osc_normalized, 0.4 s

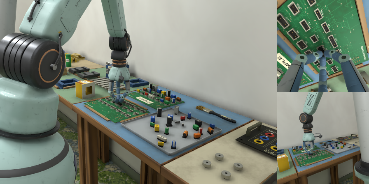R 338 295 33, 0 0 -100, -64 77 0, 6, tips 0 -10 147, 10 6 147, -10 6 147. Base. Camera -108 -641 411, 48 82 -31, 87 -49 3

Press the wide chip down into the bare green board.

[-0.002, -0.001, -0.082, 0.000, 0.000, 0.000, 1.00, 0.000, 0.060, -0.032, -0.072, -0.044, -0.046, 0.076, -0.043, -0.042, 0.000, 0.000, 0.000]
